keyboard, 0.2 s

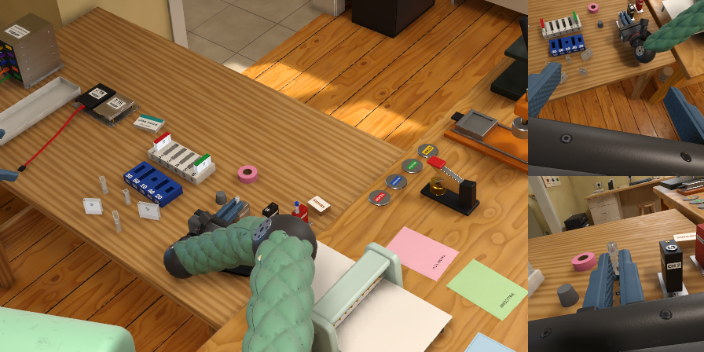R -144 1511 1527, 57 -1 82, 82 0 -57, 8. L -575 1135 1314, 67 64 39, 38 15 -91, 110. Camera 1571, -3 68 73, 100 5 0

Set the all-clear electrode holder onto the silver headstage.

R> z15
